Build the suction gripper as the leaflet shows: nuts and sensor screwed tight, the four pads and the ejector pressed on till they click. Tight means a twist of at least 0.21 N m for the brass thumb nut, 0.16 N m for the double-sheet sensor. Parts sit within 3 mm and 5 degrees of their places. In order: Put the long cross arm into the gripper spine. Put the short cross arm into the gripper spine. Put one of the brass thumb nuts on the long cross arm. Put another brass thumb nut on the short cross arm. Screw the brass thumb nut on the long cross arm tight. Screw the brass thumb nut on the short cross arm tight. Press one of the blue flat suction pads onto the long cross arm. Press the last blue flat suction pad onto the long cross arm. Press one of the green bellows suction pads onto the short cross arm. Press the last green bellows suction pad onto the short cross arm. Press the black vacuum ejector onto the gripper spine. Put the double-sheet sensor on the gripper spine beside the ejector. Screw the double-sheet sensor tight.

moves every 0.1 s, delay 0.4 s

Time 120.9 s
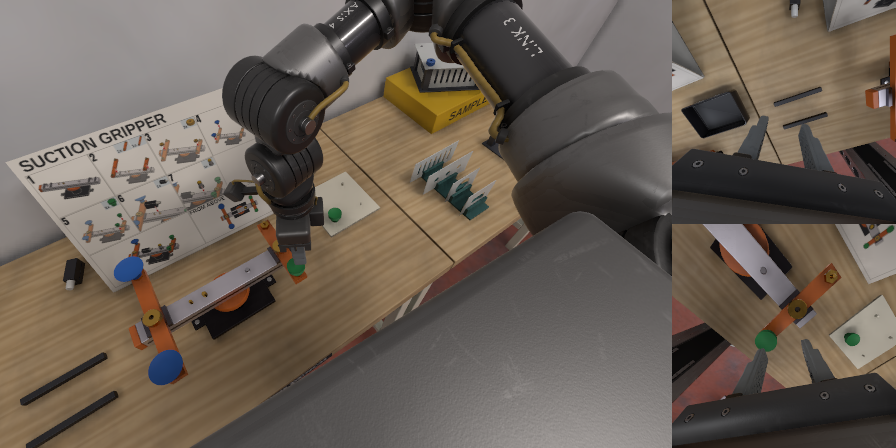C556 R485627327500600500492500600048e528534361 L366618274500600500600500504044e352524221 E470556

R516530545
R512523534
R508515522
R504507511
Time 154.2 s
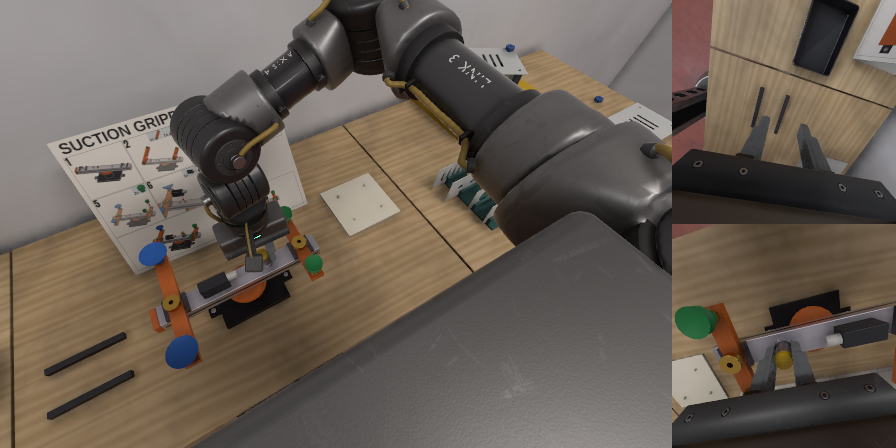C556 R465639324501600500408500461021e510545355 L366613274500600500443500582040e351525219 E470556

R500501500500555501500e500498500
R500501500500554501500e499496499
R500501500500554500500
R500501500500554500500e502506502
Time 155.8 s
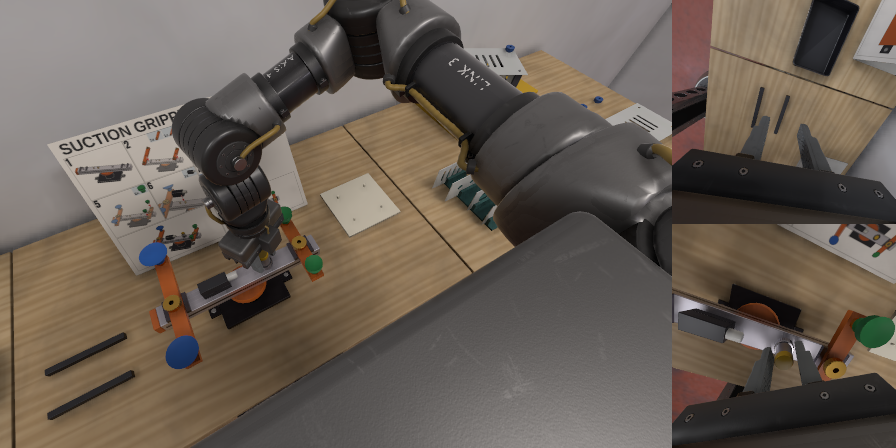C556 R465639324500600500541500591031e511545355 L366613274500600500443500582040e351525218 E470556

R500500499500446500500
R500499500500446500500e497489497
R500499500500447500500
R501499500500447500500
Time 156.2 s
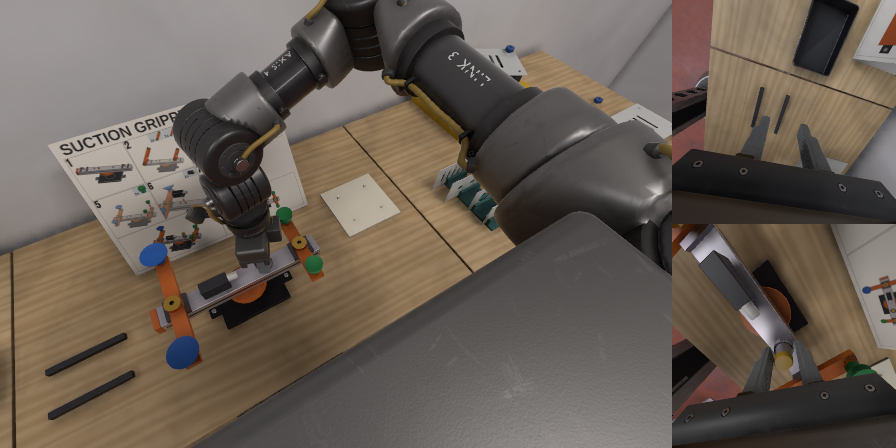C556 R466640324500600500476500597031e510542355 L366614274500600500443500582040e351525219 E470556

R500499500500446500500e495490496
R500500500500446500500
R500500500500447500500
R500500500500447500500e496492496
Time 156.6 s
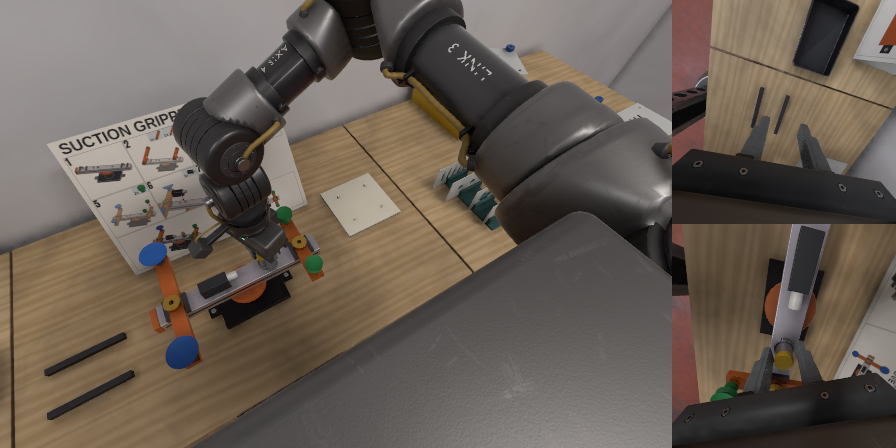C556 R466639324500600499418500558031e509538353 L366613274500600500443500582040e351525218 E470556

R501500500500446501500
R501500500500446501500e496489495
R501500500500446500500
R500499500500447500500
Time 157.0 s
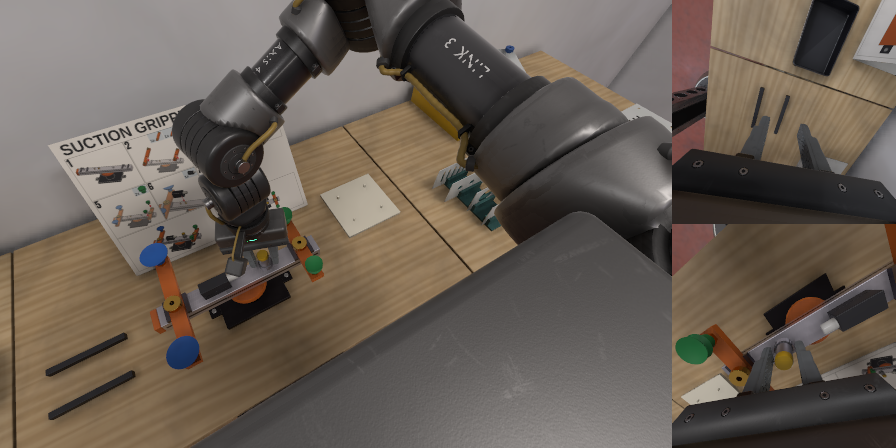C556 R465640324501600499404500472031e507535352 L366614274500600500443500582040e351525219 E470556

R499499500500447500500
R500500500500446500500e494490493
R500500501500446500500e498498498
R500500500500447500500
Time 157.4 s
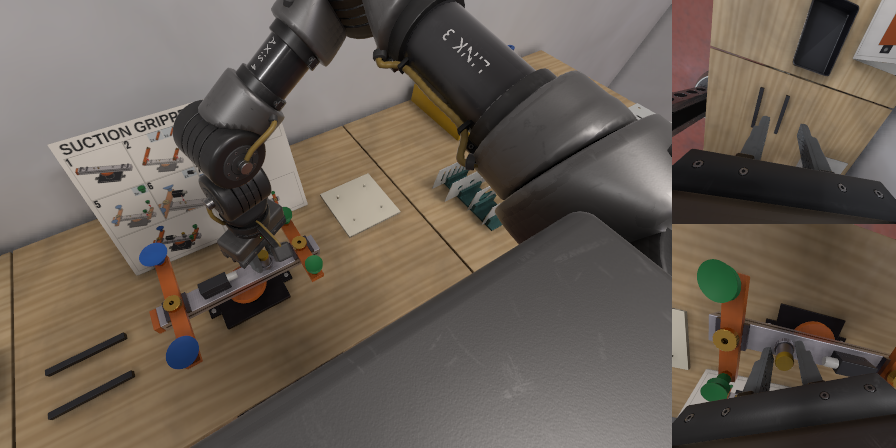C556 R466640324501600500455500411031e505530350 L366614274500600500443500582040e351525218 E470556

R501500500500448500500
R501500500500453500500e500497499
R500500500500460500469e504505504
R500500500500470500500
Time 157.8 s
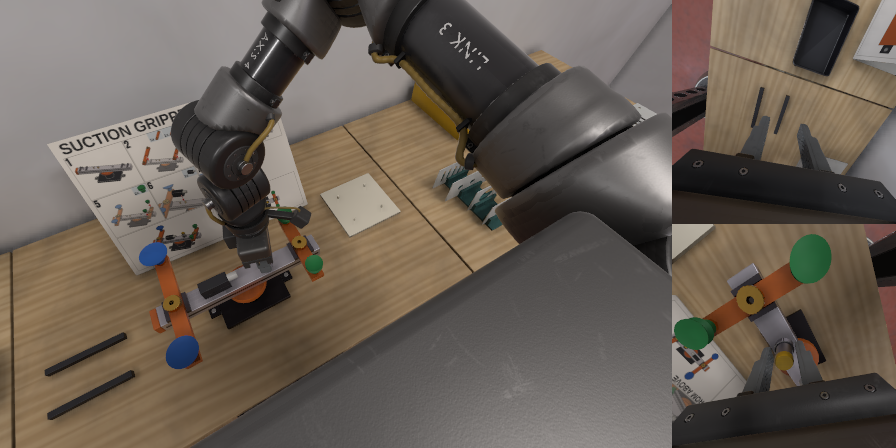C556 R466639324501600500534500406031e503528348 L366614274500600500443500582040e351525219 E470556

R500500501500481500500
R500500500500491500500
R500500500500497500500
hold
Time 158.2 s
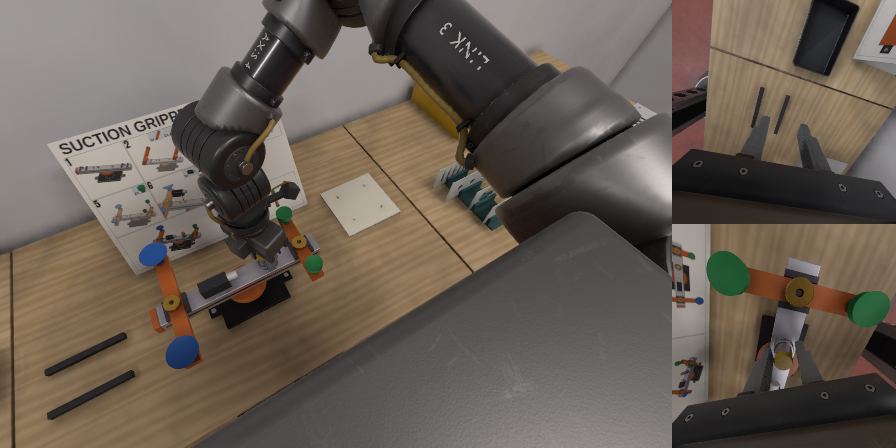C556 R466639324500600500587500450031e503528348 L366614274500600500443500582040e351525219 E470556

hold
hold
hold
R501500500500509500500
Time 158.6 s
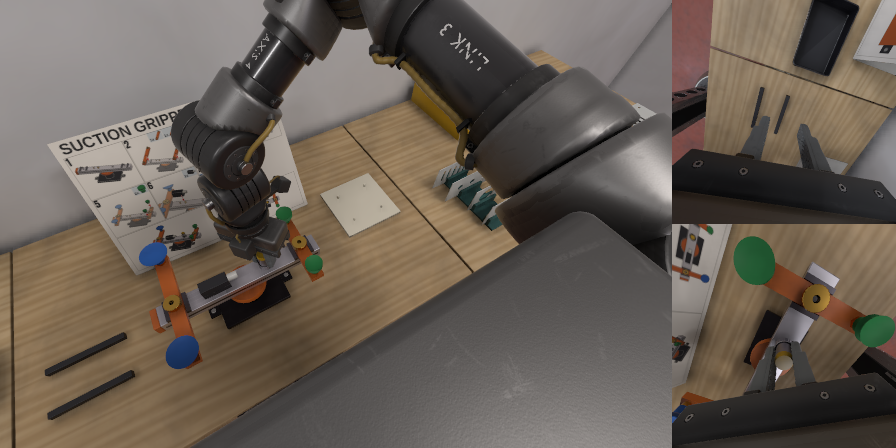C556 R465639324500600500594500467021e503528348 L366614274500600500443500582040e351525219 E470556

R501500500500519500500
R500500500500529500500
R500500500500538500500
R500500500500546500500
R500500500500551500500
R500500500500552500500e504507504
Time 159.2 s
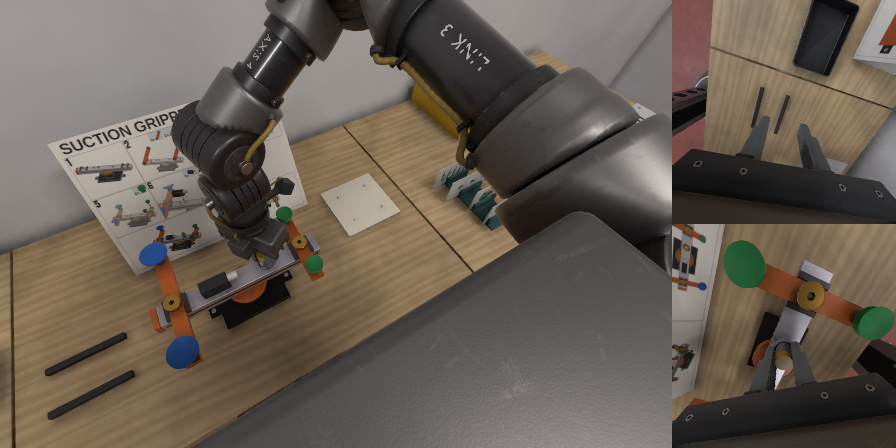C556 R466639324500600500589500454021e504528349 L366614274500600500443500582040e351525218 E470556

R500500500500553500500
R500500500500554500500
R500500500500554500500
R500500500500553500500e503507503
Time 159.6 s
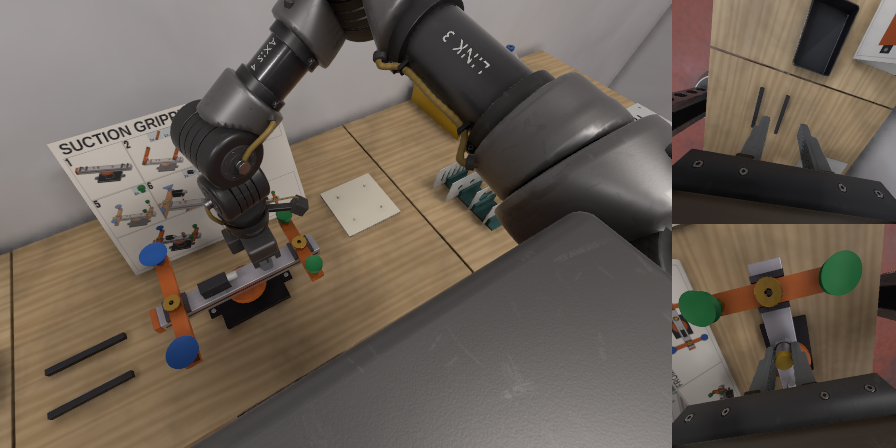C556 R466639324501600500542500409021e506532351 L366614274500600500443500582040e351525218 E470556

R500500500500553500500
R500500500500554500500
R500500500500553500500
R500500500500553500500e504507503
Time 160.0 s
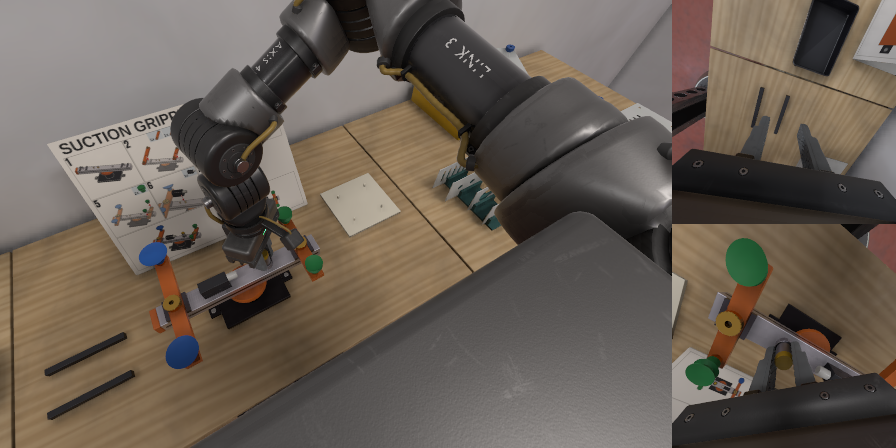C556 R466639324501600500464500407021e507536353 L366613274500600500443500582040e351525218 E470556

R500500500500553500500
R500500500500553500500
R500500500500553500500
R500500500500554500500e502505502
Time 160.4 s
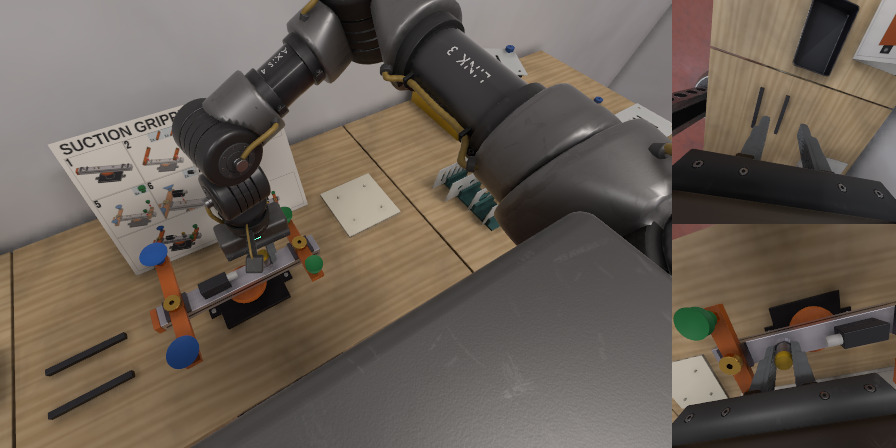C556 R466640324501600499408500461021e509540354 L366614274500600500443500582040e351525218 E470556

R500500500500554500500
R500500500500553500500e502503502
R500500500500553500500e500498500
R500500500500553500500e499497499
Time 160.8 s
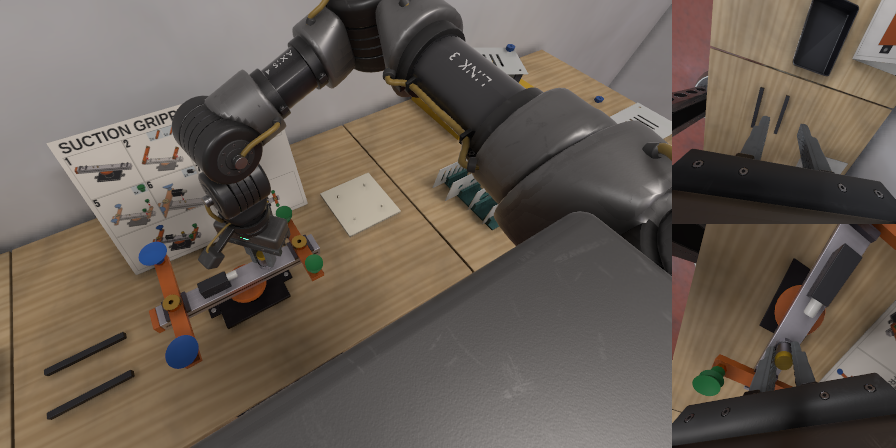C556 R466639324500600499404500529021e511544355 L366613274500600500443500582040e351525218 E470556

R500500500500552500500
R500500500500547500500
R500500500500540500500
R500500500500529500500
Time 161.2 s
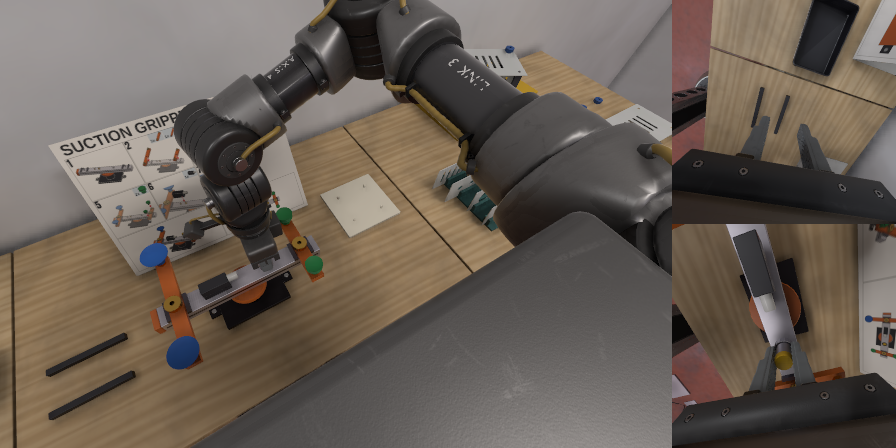C556 R465640324500600500454500589021e511545355 L366614274500600500443500582040e351526219 E470556

R500500500500517500510
R500500500500501500500
R500500500500486500500e499493500
R501500500500471500500
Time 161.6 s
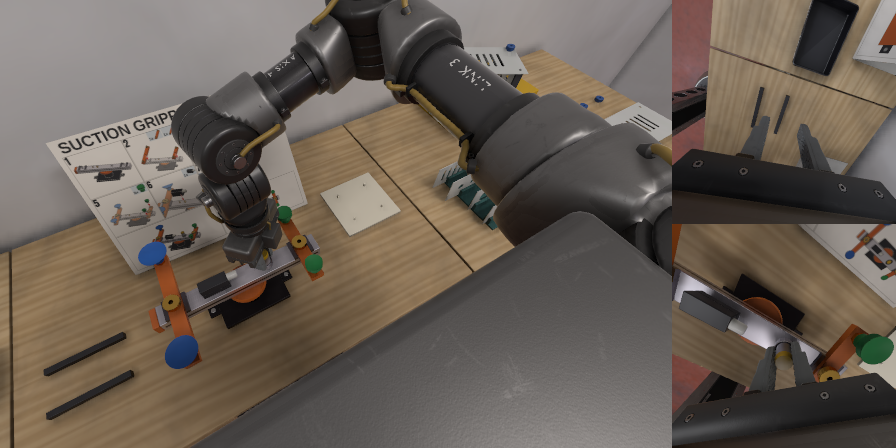C556 R465639324500600500526500597021e511546356 L366613274500600500443500582040e351525218 E470556

R500500500500461500500
R500500499500453500500
R500499500500449500500
R501500500500446500500e499490499
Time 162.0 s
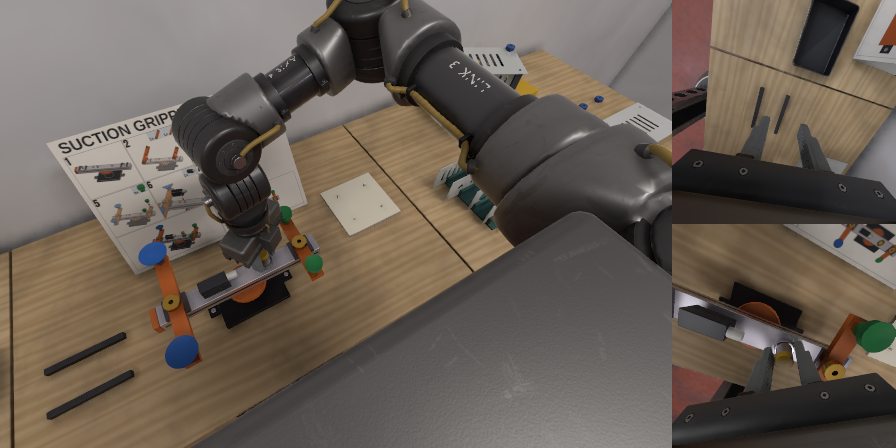C556 R465639324500600500541500591030e511546356 L366613274500600500443500582040e351525218 E470556

R501500500500446500500
R501500499500446500500
R499499499500446500500
R500500500500446500500e497489498
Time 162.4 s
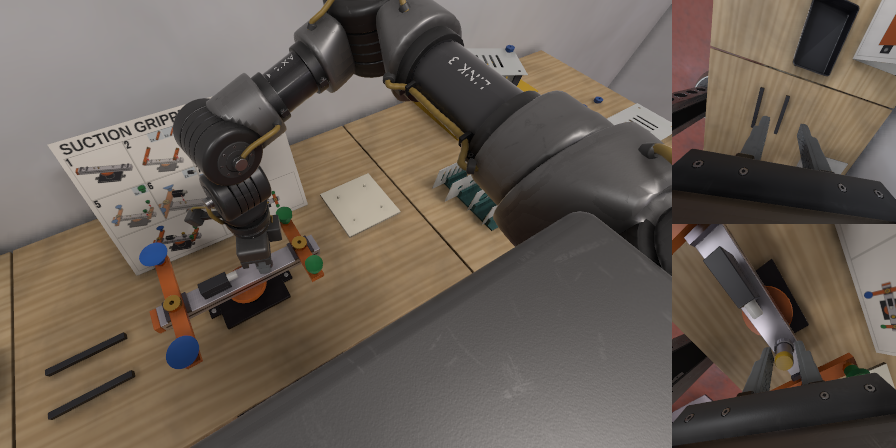C556 R465640324500600500471500596031e511545355 L366614274500600500443500582040e351525219 E470556

R500500500500446500500
R501500500500446500500
R501500500500446500500e497489497
R500500500500447501500
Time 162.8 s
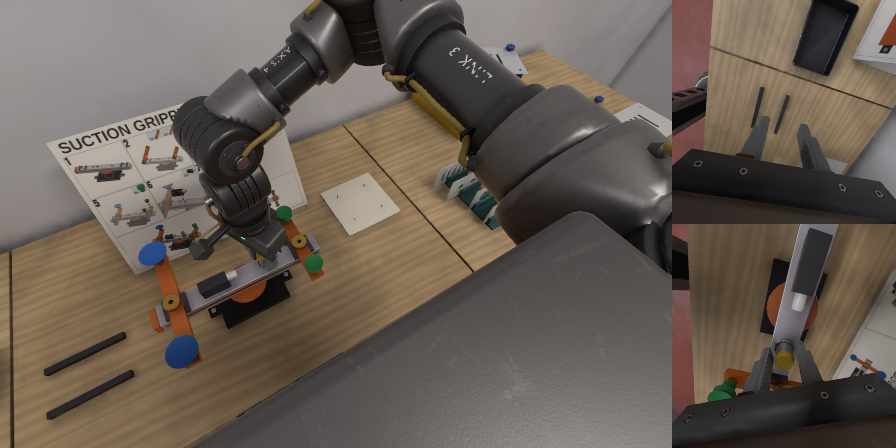C556 R466639324500600499416500553031e509540354 L366613274500600500443500582040e351525218 E470556

R500499500500446501500
R501499500500447500500
R501500501501446500500e495489495
R500500500500446500500
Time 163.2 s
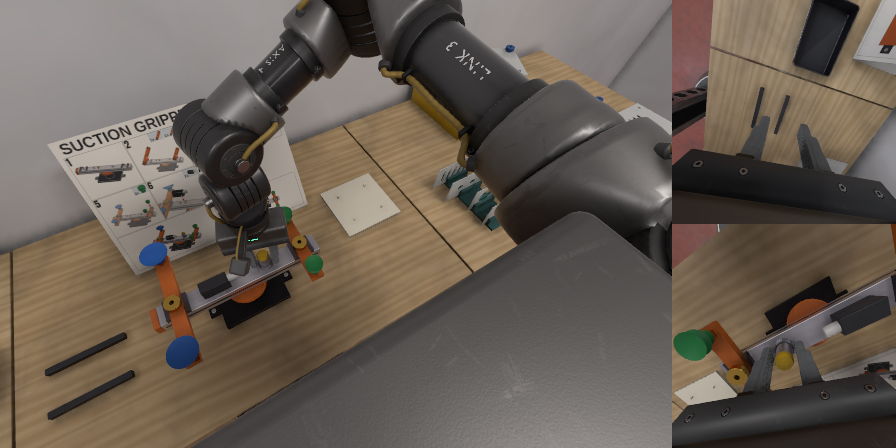C556 R466640324501600499406500466031e508536353 L366614274500600500443500582040e351525218 E470556

R500500500500446500500
R500499500500446500500
R500500500500446500500e494490494
R500500500500446500500
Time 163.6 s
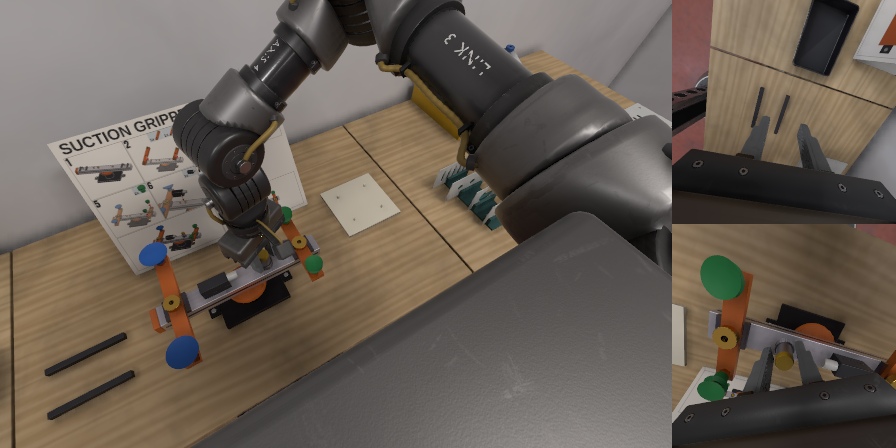C556 R466640324500600500460500408031e506532351 L366613274500600500443500582040e351525218 E470556

R500500500500448500500e499499499
R500500500500453500500
R500500501500460500469
R501499501500471500500
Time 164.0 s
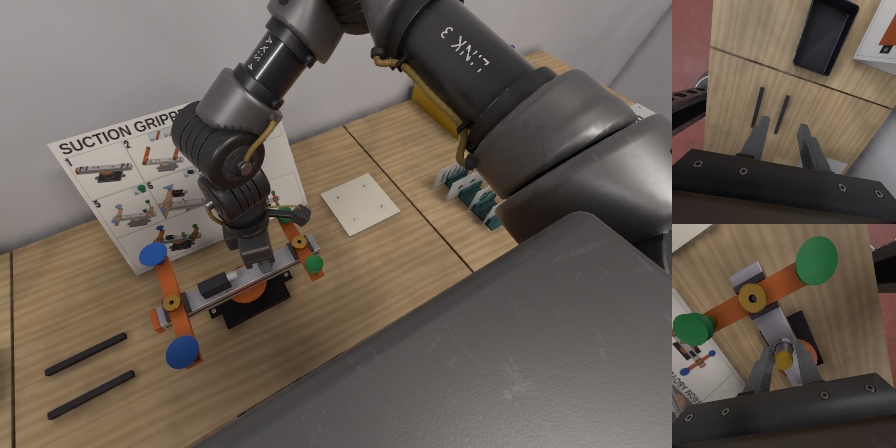C556 R466640324501600500539500408031e504529349 L366614274500600500443500582040e351525218 E470556

R501500500500481500500
R500500499500491500500
R500500499500497500500
hold
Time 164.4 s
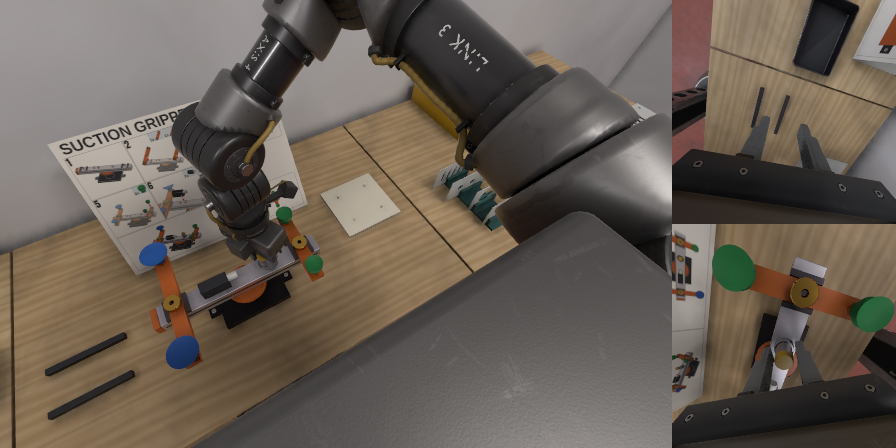C556 R465640324500600501590500456027e503527348 L366614274500600500443500582040e351525218 E470556

hold
hold
hold
R500500499500509500500
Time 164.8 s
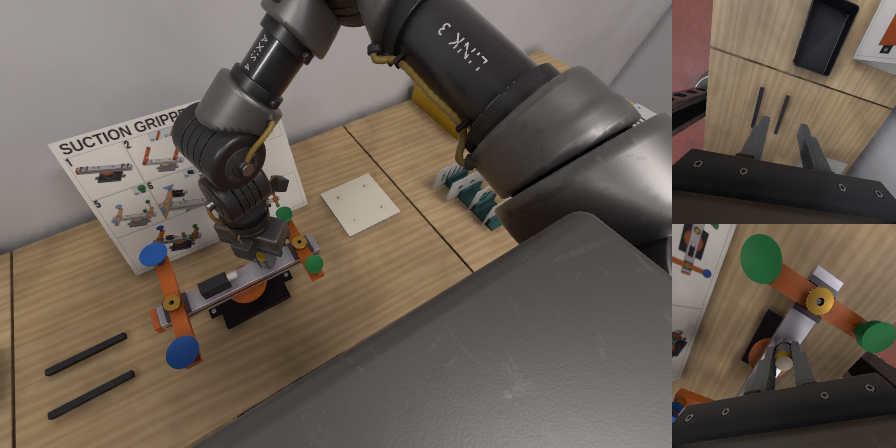C556 R466640324500600501596500472021e503527347 L366614274500600500443500582040e351525218 E470556

R500500499500518500500
R500500499500529500500
R500500499500539500500
R500500499500547500500
R500500499500552500500
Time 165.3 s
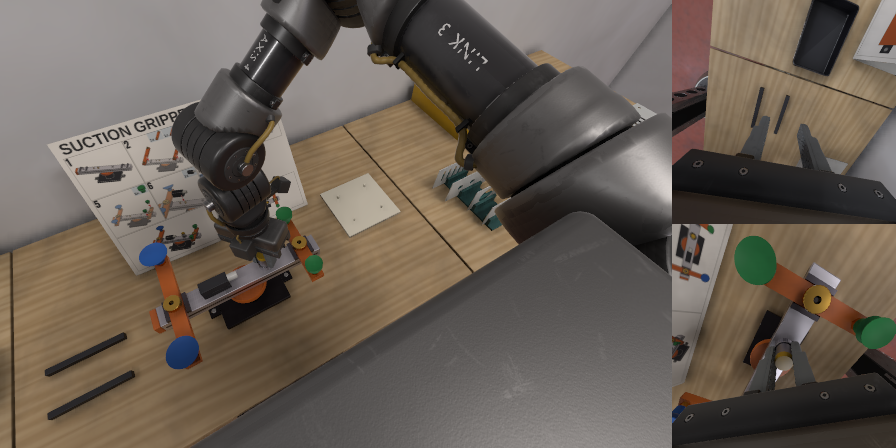C556 R466640324500600501593500464021e503527347 L366614274500600500443500582040e351525218 E470556

R500500499500555501500e505508505
R500500500500554501500
R500500500500554500500
R500500500500554500500
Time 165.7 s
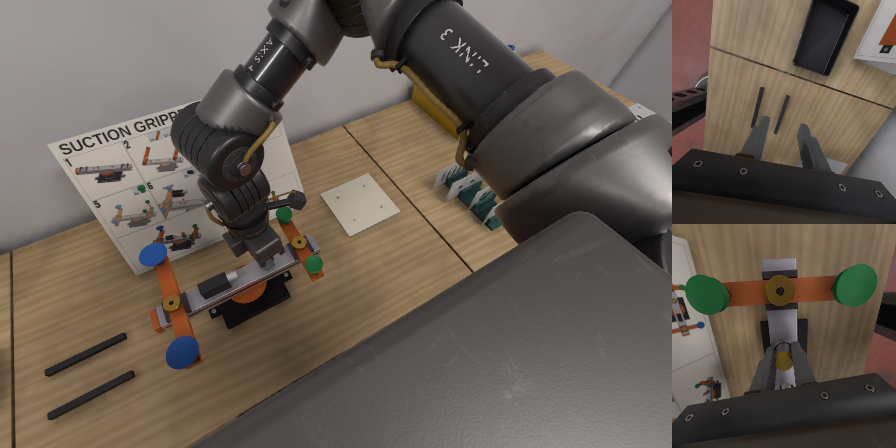C556 R466640324501600501556500417021e504530349 L366614274500600500443500582040e351525218 E470556

R500500500500554501500e506508505
R500500500500554501500
R500500500500553500500
R500500500500553500500
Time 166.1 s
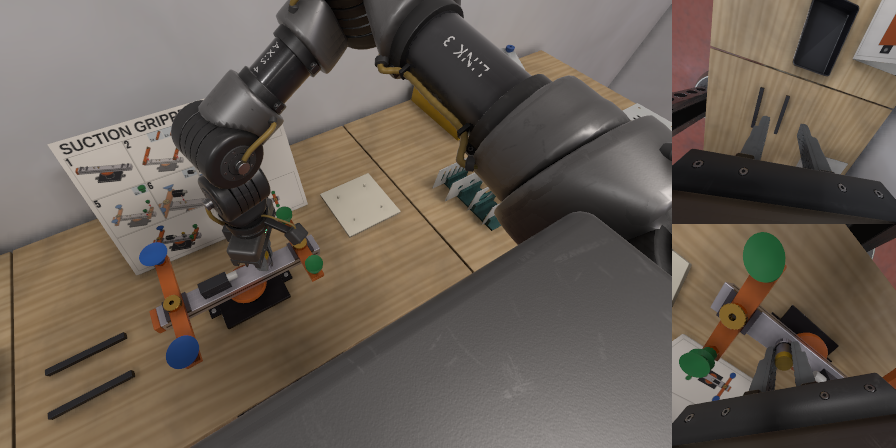C556 R466640324501600500478500402021e506534352 L366614274500600500443500582040e351525219 E470556

R500500500500554500500e503507503
R500500500500554500500
R500500500500554500500
R500500501500553500500
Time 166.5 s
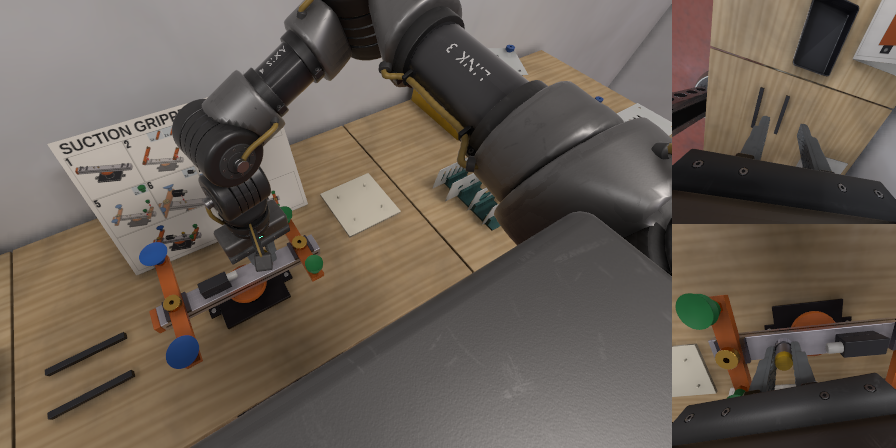C556 R466640324501600499414500448021e508538353 L366614274500600500443500582040e351525218 E470556

R500500501500554500500e503507502
R500500501500554500500
R501500500500554500500
R501500500500554500500e501504500
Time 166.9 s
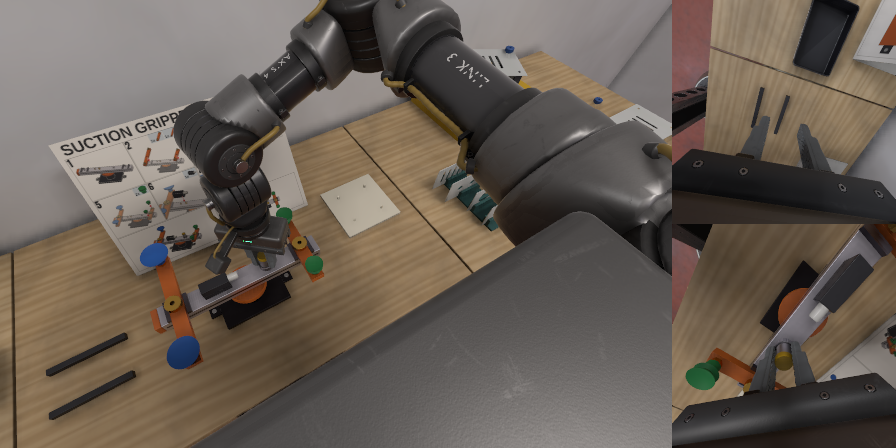C556 R466641324500600499404500526021e510543355 L366614274500600500443500582040e351526219 E470556

R501500500500553500500e499493500
R501500500500553500500
R501500500500548500500
R501500500500540500500e501505500
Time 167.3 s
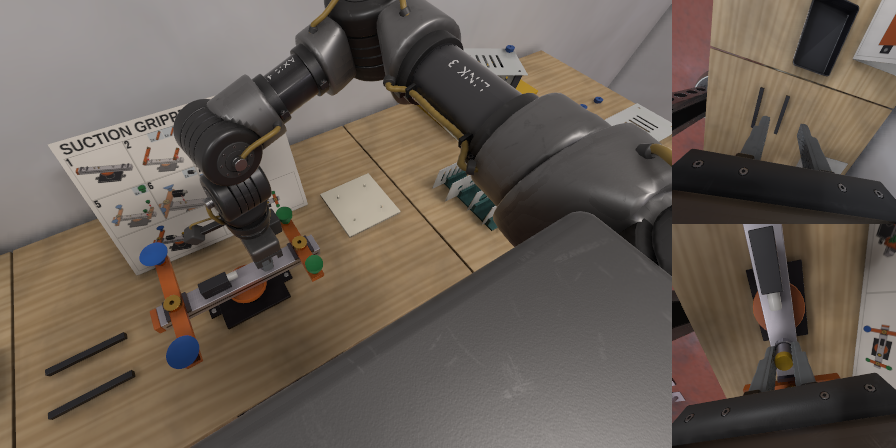C556 R466640324500600500453500588021e511546355 L366614274500600500443500582040e351525218 E470556

R501500500500530500500
R501500500500518500510
R501500500500501500500
R501500500500485500500
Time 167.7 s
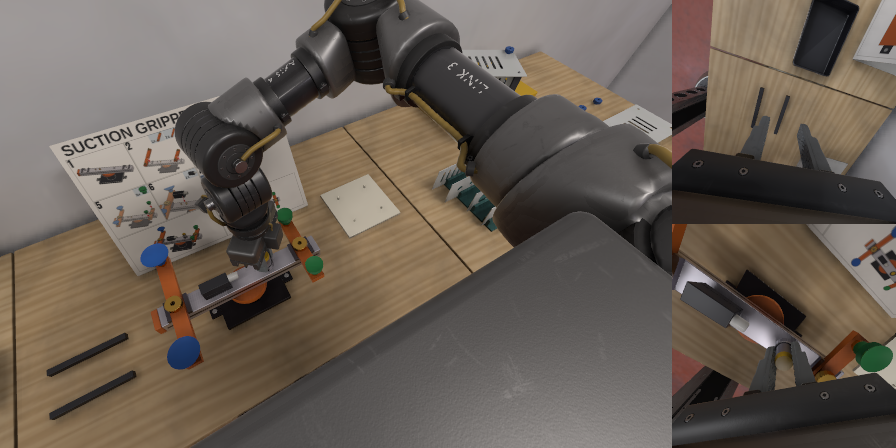C556 R466641324500600500525500597021e511547356 L366615274500600500443500582040e351526219 E470556

R500500500500471500500
R500499499500461500500e498491499
R500499499500453500500
R500500500500449500500
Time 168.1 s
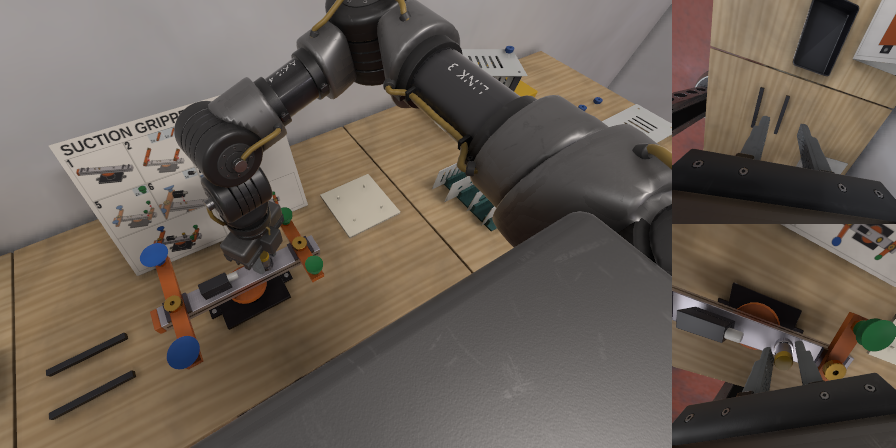C556 R466641324500600500540500592031e511548356 L366614274500600500443500582040e351526219 E470556

R500500500500447500500
R500500500500446500500e496489497
R500500500500446500500
R500499499500447500500
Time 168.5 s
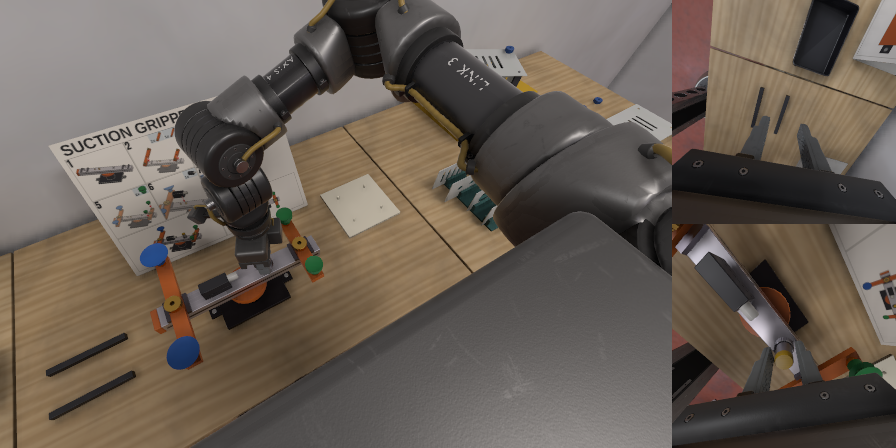C556 R466641324500600500480500598031e511545355 L366614274500600500443500582040e351526219 E470556

R500499500500446501500
R501500500500446500500e497490497
R501500500500446500500
R500500500500447500500
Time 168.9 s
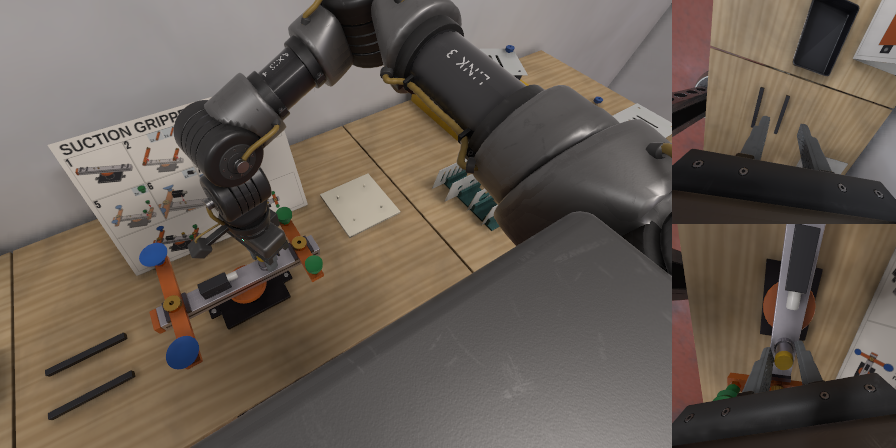C556 R465640324500600499415500553031e509541354 L366614274500600500443500582040e351525218 E470556

R500500500500447500500e494490495
R500500500500446500500
R500499500500446500500
R500499500500446500500
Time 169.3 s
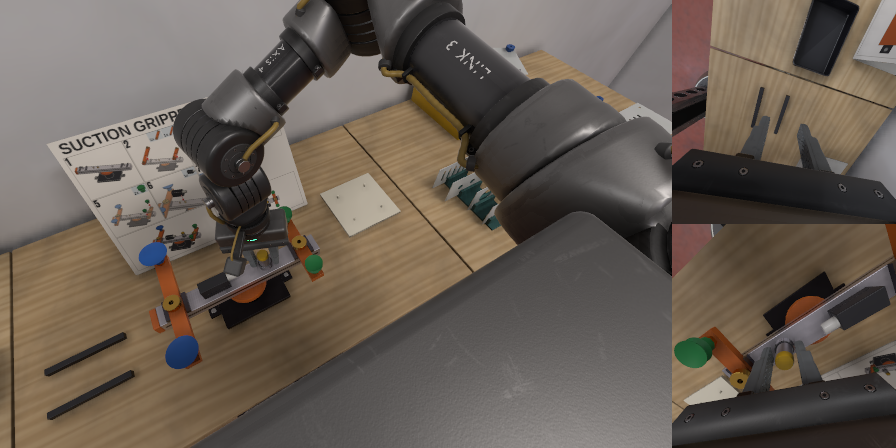C556 R466640324500600499401500484031e508537353 L366613274500600500443500582040e351525218 E470556

R501500500500446500500e496488495
R501500500500446501500
R500500500500446501500
R500500500500447500500
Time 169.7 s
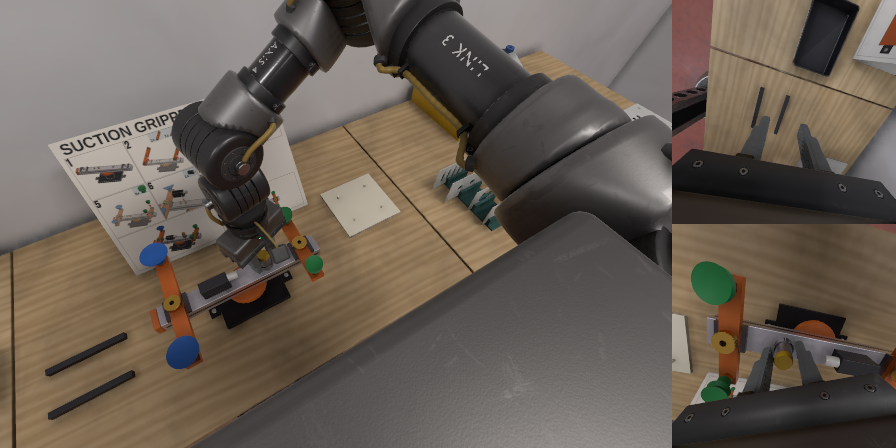C556 R465640324501600500452500413031e506533351 L366614274500600500443500582040e351525219 E470556

R500500500500447500500
R500499500500447500500e500499500
R500500500500453500500
R500500501500460500469
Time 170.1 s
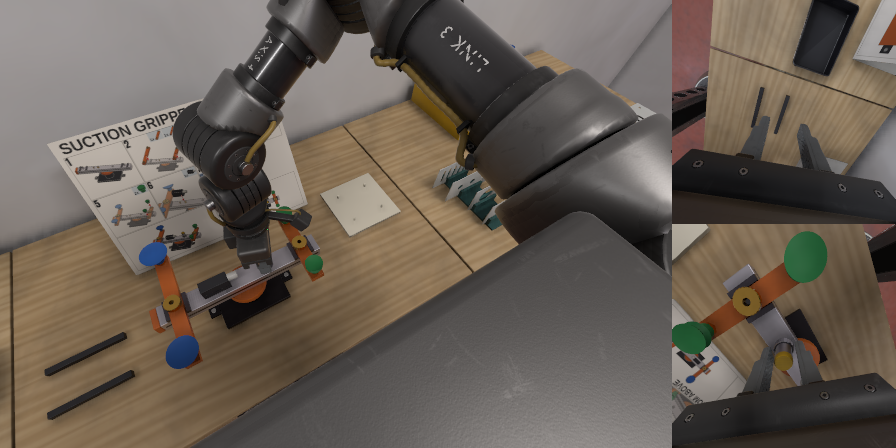C556 R466640324500600500521500402031e504529349 L366613274500600500443500582040e351525219 E470556

R501500501500471500500e500501500
R500500499500481500500e503507504
R500500499500490500500
hold
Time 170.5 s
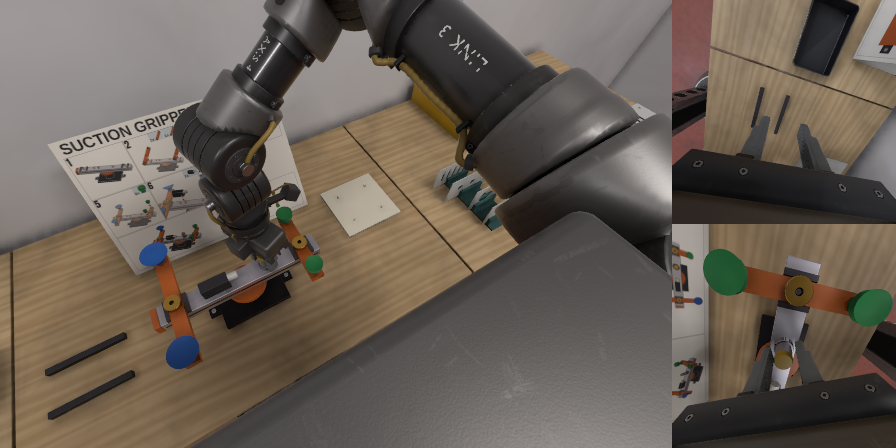C556 R466640324500600500587500450031e503528348 L366614274500600500443500582040e351525218 E470556

hold
hold
hold
R500500499500508500500
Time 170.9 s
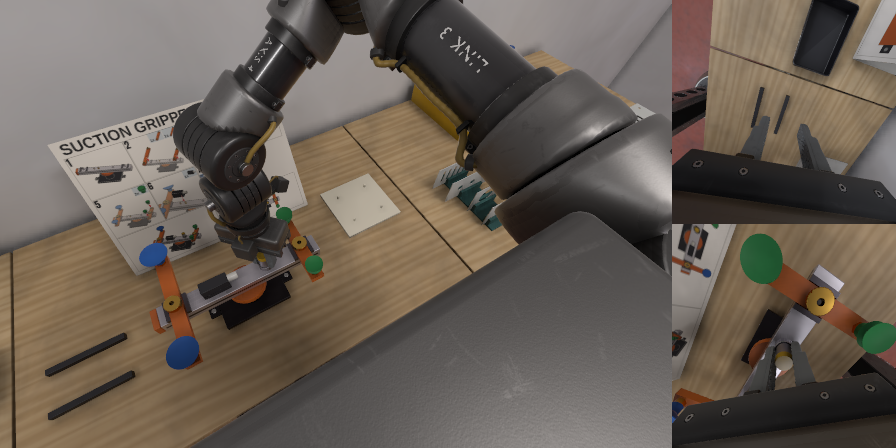C556 R466640324500600500596500473021e504529349 L366614274500600500443500582040e351525218 E470556

R500500499500518500500
R500500499500529500500
R500500499500538500500
R500500499500545500500
R500500499500550500500
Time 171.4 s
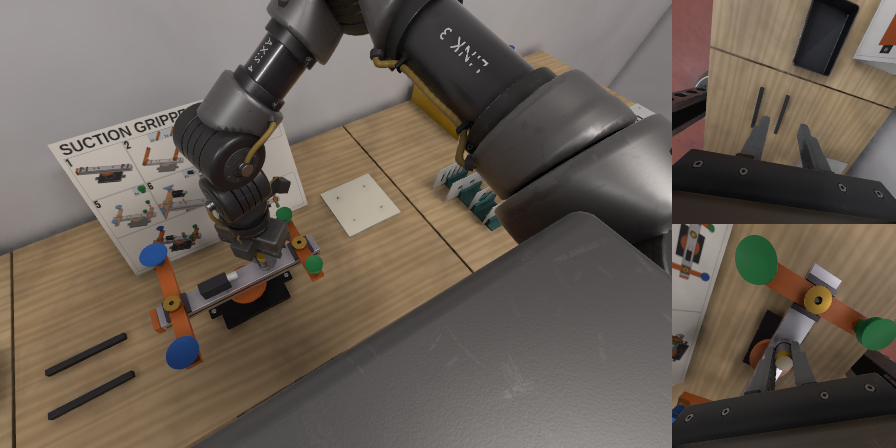C556 R466640324500600501595500468021e504529349 L366614274500600500443500582040e351525218 E470556

R500500499500553500500
R500500499500553500500e503508503
R500500500500552500500
R500500500500552500500
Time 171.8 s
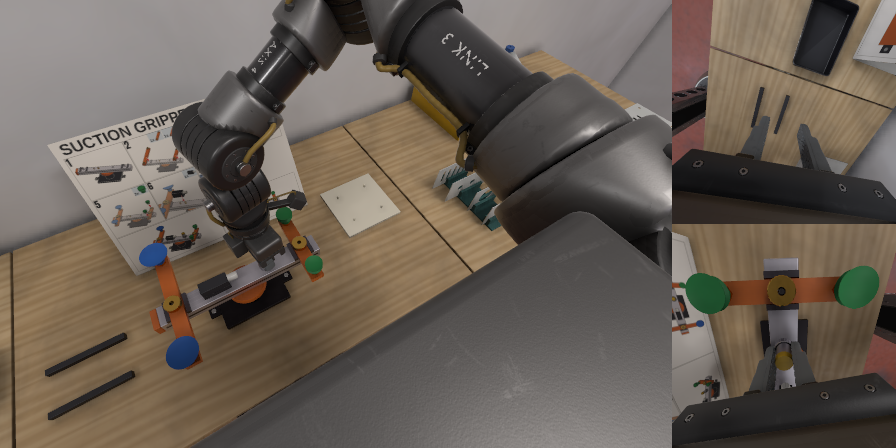C556 R466640324501600500558500419021e505533350 L366614274500600500443500582040e351525218 E470556

R500500500500552500500
R500500500500552501500e504507503
R500500500500552501500
R500500500500553500500
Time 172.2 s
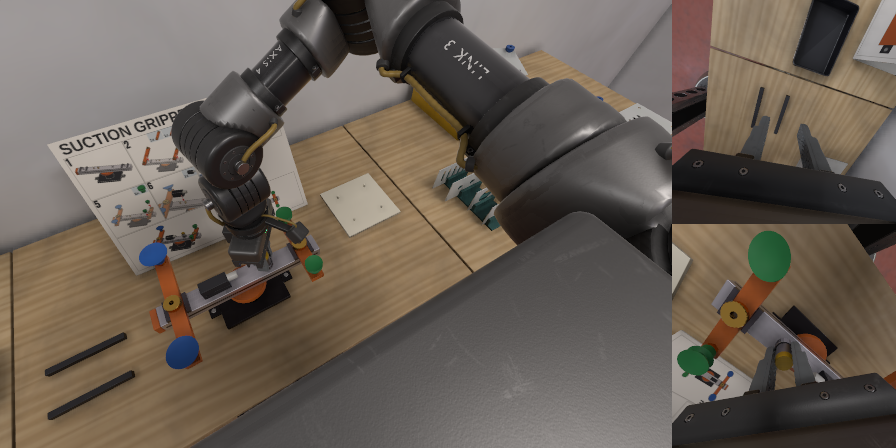C556 R466640324501600500483500402021e507536352 L366614274500600500443500582040e351525218 E470556

R500500500500552500500
R500500500500551501500
R500500501500548500500e503507502
R500500501500543500500
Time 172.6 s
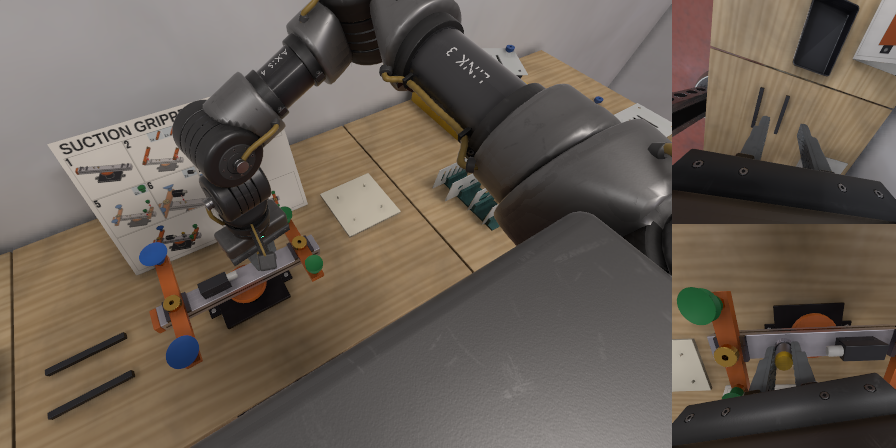C556 R466640324501600500418500443021e509540354 L366614274500600500443500582040e351525218 E470556

R500500501500538501500
R500500501500533500500
R500500501500528500500e501501501
R501500501500524501500
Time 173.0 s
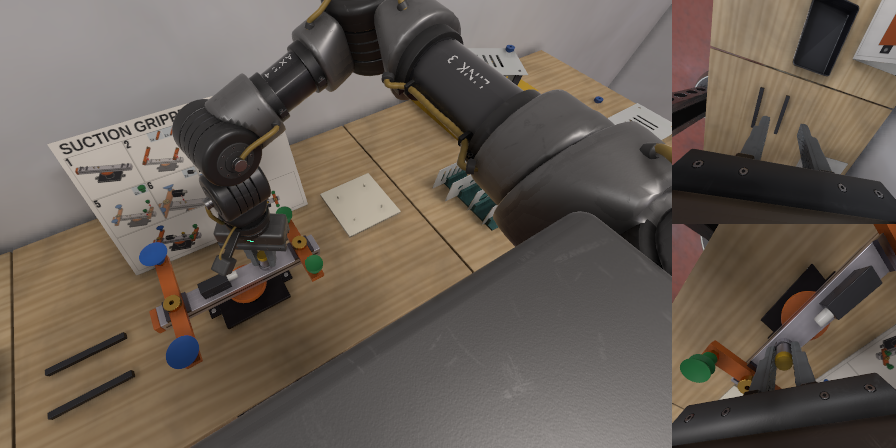C556 R466640324500600499401500512021e510544355 L366614274500600500443500582040e351525219 E470556

R501500501500523500500
R501500501500523500500e500496500
R501500500500523501500e499491499
R501500500500523500500
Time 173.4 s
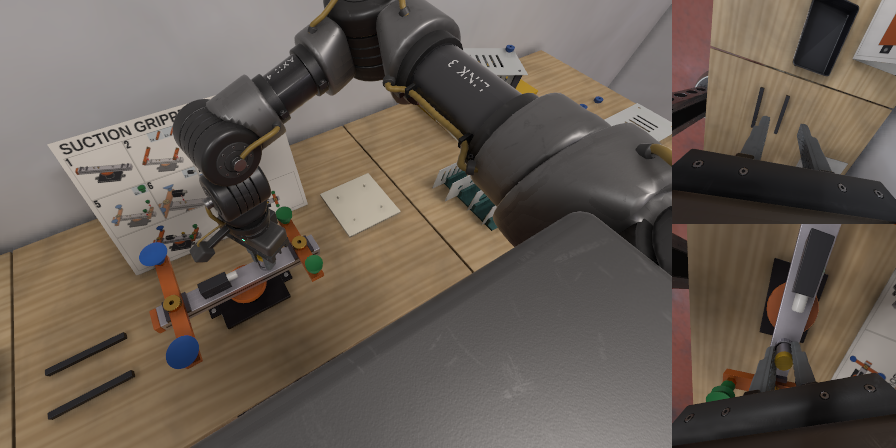C556 R465640324500600499417500556021e511546355 L366614274500600500443500582040e351525219 E470556

R501500500500523500500
R501500500500523500500
R501500500500523500500
R501500500500523500500
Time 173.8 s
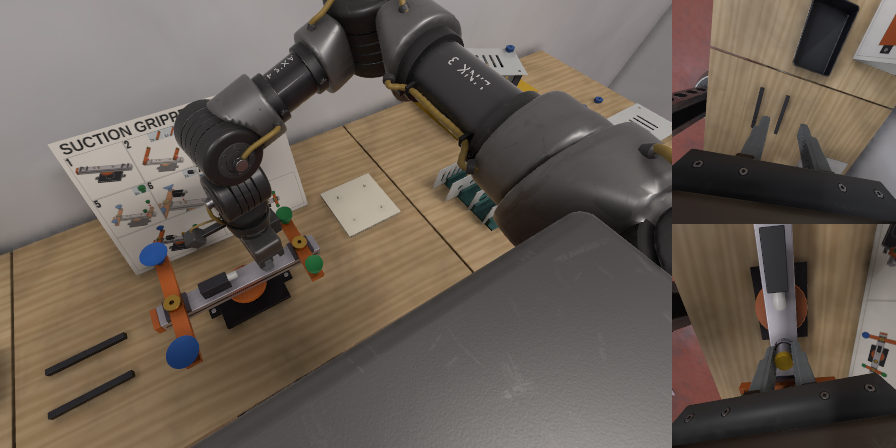C556 R465640324500600499438500579021e511545355 L366614274500600500443500582040e351525219 E470556

R501500500500499500500
hold
hold
hold
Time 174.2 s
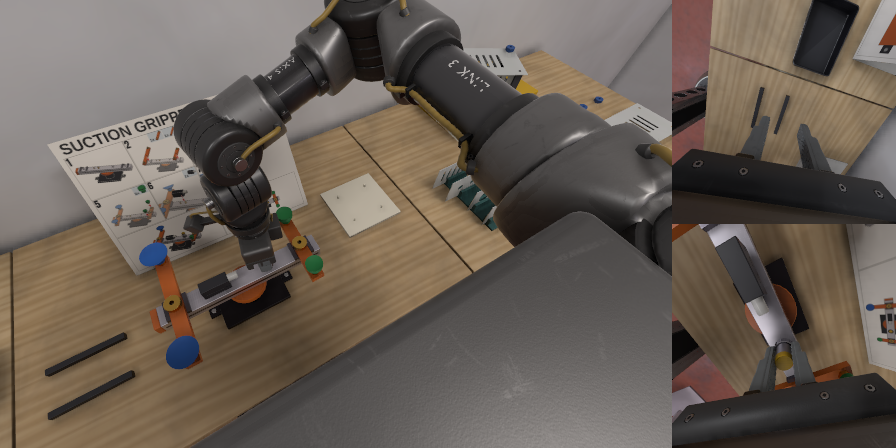C556 R465640324500600500472500596021e511546355 L366614274500600500443500582040e351525218 E470556

hold
R500500500500499500517
hold
hold
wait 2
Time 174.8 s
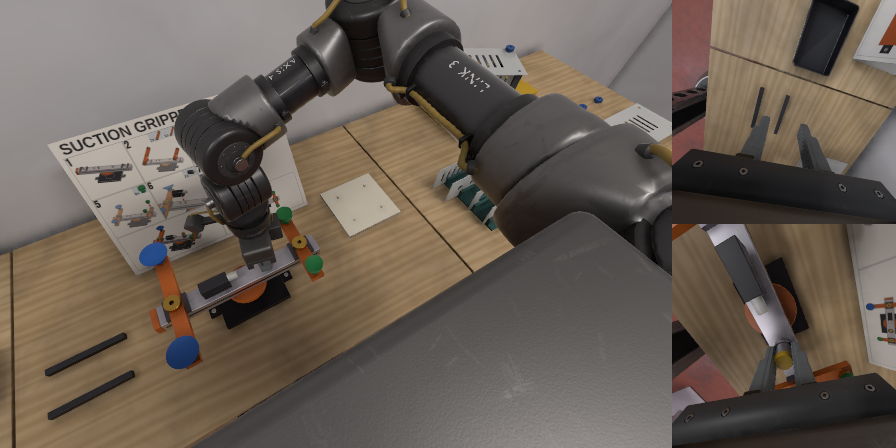C556 R466640324500600500468500595021e511547356 L366614274500600500443500582040e351525219 E470556

R500495499
R500488500
R503478502e504474500
R508469505500500500511e509460500
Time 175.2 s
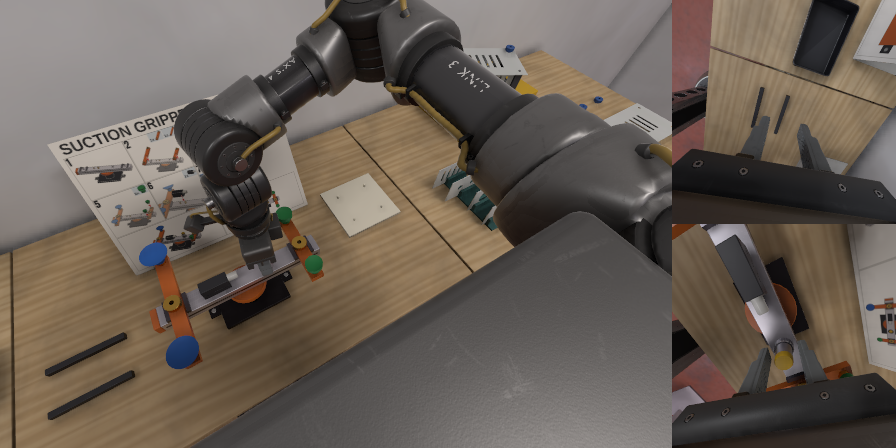C556 R465640324500600500467500594038e511547356 L366614274500600500443500582040e351525218 E470556

R518467512
R530473520500500500521
R538479527
R542481530500500499512
